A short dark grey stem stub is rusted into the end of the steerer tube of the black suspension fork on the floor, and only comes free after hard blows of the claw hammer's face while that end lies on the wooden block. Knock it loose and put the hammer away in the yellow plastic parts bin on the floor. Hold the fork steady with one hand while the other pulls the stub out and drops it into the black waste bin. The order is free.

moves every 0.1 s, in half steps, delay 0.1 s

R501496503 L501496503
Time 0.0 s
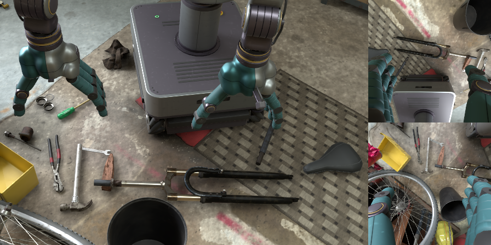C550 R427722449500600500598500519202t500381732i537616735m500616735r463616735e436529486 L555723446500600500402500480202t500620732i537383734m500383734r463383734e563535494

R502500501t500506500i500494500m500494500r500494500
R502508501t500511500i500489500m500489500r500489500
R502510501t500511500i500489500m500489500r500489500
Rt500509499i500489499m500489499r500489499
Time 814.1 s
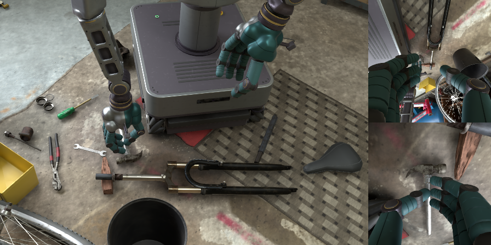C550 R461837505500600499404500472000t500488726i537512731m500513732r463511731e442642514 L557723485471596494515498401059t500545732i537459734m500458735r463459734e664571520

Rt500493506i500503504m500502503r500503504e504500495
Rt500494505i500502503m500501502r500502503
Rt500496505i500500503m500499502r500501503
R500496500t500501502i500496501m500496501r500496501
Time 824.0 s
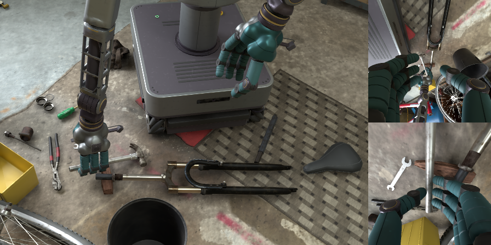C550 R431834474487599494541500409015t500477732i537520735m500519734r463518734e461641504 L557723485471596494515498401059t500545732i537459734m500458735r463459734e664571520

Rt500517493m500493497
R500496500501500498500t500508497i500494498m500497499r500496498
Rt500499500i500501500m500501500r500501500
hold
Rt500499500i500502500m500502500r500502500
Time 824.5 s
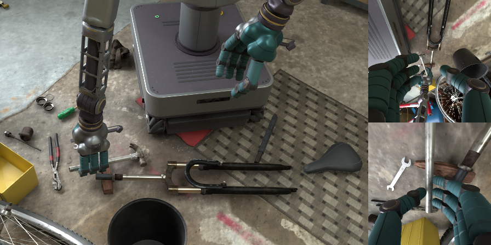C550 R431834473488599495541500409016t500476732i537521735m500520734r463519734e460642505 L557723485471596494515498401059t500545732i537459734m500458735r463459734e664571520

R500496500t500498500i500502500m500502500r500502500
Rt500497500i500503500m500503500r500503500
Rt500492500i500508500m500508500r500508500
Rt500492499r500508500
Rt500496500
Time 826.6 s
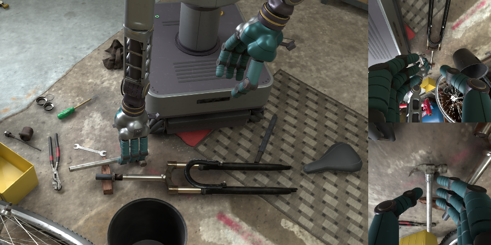C550 R466833489487599491540497408038t500466732i537532734m500532734r463532734e484636496 L557723485471596494515498401059t500545732i537459734m500458735r463459734e664571520

R500496500
hold
R500500500i500501500m500501500r500501500
R497514497498502499500t500502499i500499500m500499500r500499500
R496526494t500501500e493532527
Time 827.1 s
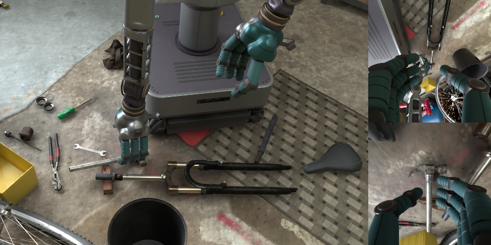C550 R467833489487599491540497408038t500466732i537532734m500532734r463532734e484636496 L557723485471596494515498401059t500545732i537459734m500458735r463459734e664571520

R495528496t500502500i500499500m500499500r500499500e475534529
R496520494497502501500t500504499i500498500m500499500r500498500e454526527
R496518498t500506498i500497499m500498499r500497499e438524529
R497514497t500499500i500500501m500500501r500500501e434524534
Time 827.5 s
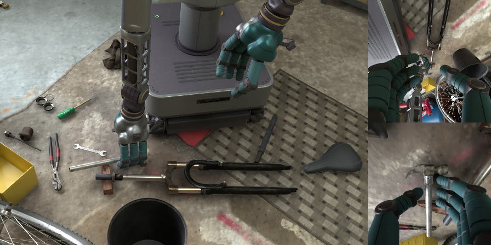C550 R466838488487599491539496408035t500467731i537531734m500531734r463531734e479641501 L557723485471596494515498401059t500545732i537459734m500458735r463459734e664571520

R496512498t500497501r500501500e439522533
Rm500501501e459514522
Rt500498501i500501500
hold
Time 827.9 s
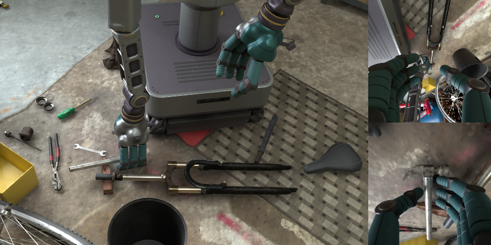C550 R465841488486599491538497408036t500467731i537531735m500531735r463531734e470645505 L557723485471596494515498401059t500545732i537459734m500458735r463459734e664571520

Rt500503501i500495500m500495500r500497501
Rt500504501m500494500r500496501
Rt500505500i500495500r500496500
Rt500506500i500494500m500494500r500494500
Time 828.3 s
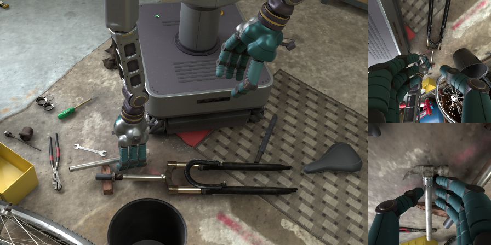C550 R465841488487599490538496408031t500469732i537528735m500528735r463529735e468645506 L557723485471596494515498401059t500545732i537459734m500458735r463459734e664571520

Rt500501500i500494500m500494500r500494500
Ri500494500m500494500
Ri500493499m500494499r500494499
Ri500493499m500494499r500494499
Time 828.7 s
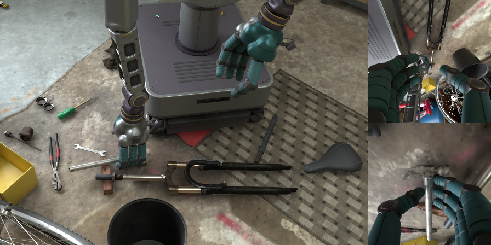C550 R465841488487599490538496408022t500471733i537523735m500521735r463523735e468645506 L557723485471596494515498401059t500545732i537459734m500458735r463459734e664571520

Ri500494500m500494500r500494500
Rt500501499i500499500m500500499r500495500
Rt500507498i500498499m500498499r500499500
Rt500515495i500495497m500495497r500497498
Rt500521492i500491496m500491497r500493496
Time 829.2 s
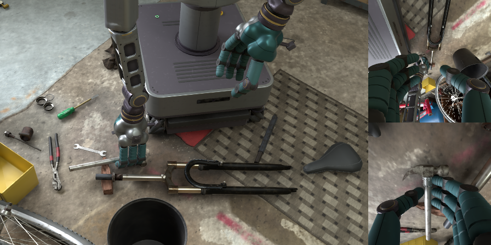C550 R465841488487599490538496408019t500470732i537518735m500518734r463518735e468645506 L557723485471596494515498401059t500545732i537459734m500458735r463459734e664571520

Rt500521492i500490496m500490496r500492496
Rr500491496
Ri500490496
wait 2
R500496500t500513496i500493498m500493498r500494498
Rt500503499i500498500m500498500r500499500
Rt500499500i500501500m500501500r500501500
Rt500499500i500502500m500502500r500502500
Rt500499500i500502500m500502500r500502500
Rt500498500i500503500m500503500r500503500
Rt500495500i500509500m500508500r500508500
Rt500495499i500511500m500508500r500508500
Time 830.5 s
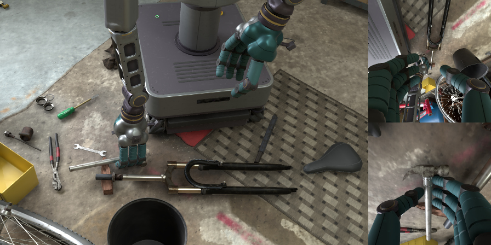C550 R465841488487599490539496408022t500469732i537520735m500520735r463520734e468645506 L557723485471596494515498401059t500545732i537459734m500458735r463459734e664571520

Rt500497499i500511500
Rt500501500i500508500m500503500
R500498504t500503500i500505500
R500502506496500494500
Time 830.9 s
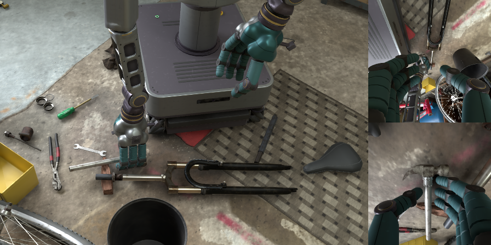C550 R465841488487599490539496408034t500466732i537531734m500527735r463528734e468645506 L557723485471596494515498401059t500545732i537459734m500458735r463459734e664571520

R498502506492498493500t500503500i500498500m500496500r500496500
R497500503492498494500t500505500i500496500m500495500r500495500
Rm500495500
Rt500505500i500495500m500495500r500495500
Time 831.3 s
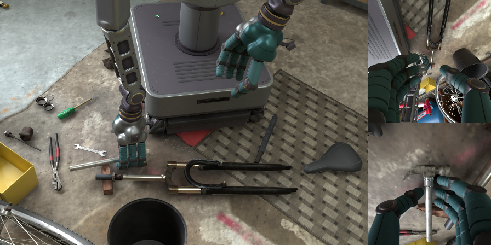C550 R465842489490599487539492408028t500469732i537531734m500525735r463525734e461646509 L557723485471596494515498401059t500545732i537459734m500458735r463459734e664571520

R499496497t500501500i500496500m500495500r500495500
Ri500495500m500495500r500495500
Rt500499500i500495500m500495500r500495500
Ri500495500m500499500r500495500
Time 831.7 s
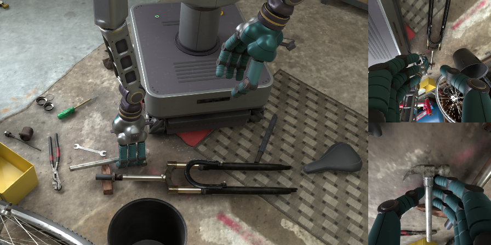C550 R465842489491599486539491408020t500471732i537526734m500520735r463520735e459646510 L557723485471596494515498401059t500545732i537459734m500458735r463459734e664571520

Ri500495500r500501500
Ri500495500r500501500
Ri500495500
Ri500495500
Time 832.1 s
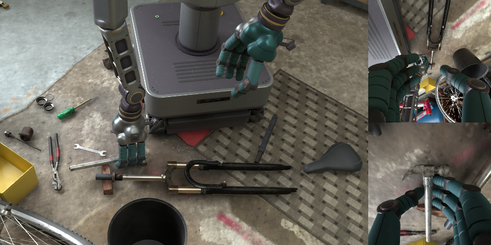C550 R465842488491599486539491408021t500470732i537521734m500519735r463519735e459646510 L557723485471596494515498401059t500545732i537459734m500458735r463459734e664571520

Ri500495500
Rt500506498i500498499m500497499r500497499
Rt500514495i500495497m500493497r500493497
Rt500520492i500492496m500490496r500490496
Rt500520492i500491496
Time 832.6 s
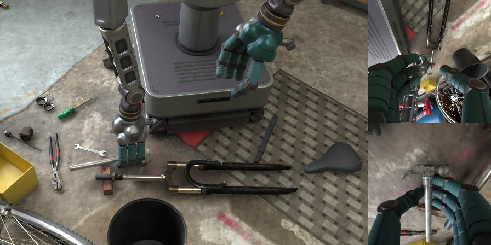C550 R465842488491599486539491408018t500472732i537518734m500518734r463517734e459646510 L557723485471596494515498401059t500545732i537459734m500458735r463459734e664571520

R500496500t500519493m500491497r500491497
hold
hold
Rt500518493
hold
R500494500
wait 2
Rt500512496i500494498m500494498r500494498
Rt500503499i500499499m500499499r500499499
Rt500499500i500501500m500501500r500501500
Rt500499500i500502500m500502500r500502500
Rt500498500i500502500m500502500r500502500
Rt500498500i500502500m500502500r500502500
Rt500496500i500503500m500503500r500503500
